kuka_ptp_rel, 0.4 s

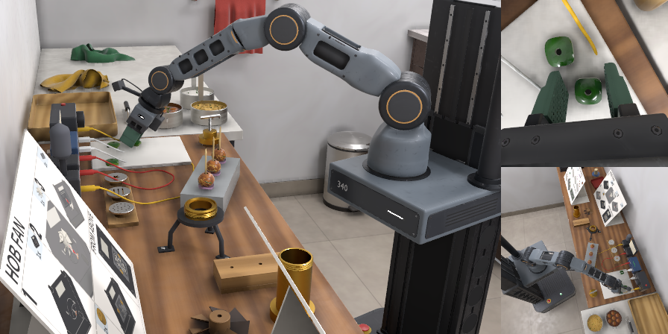R joints 49 56 67 9 26 166, 518 -502 31, 39 -35 -85, -66 -75 0, 44. Torso joints 484. Base. Camera 1089 912 576, -52 -77 -38, -84 55 3

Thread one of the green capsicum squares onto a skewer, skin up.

GRIP(38.0)
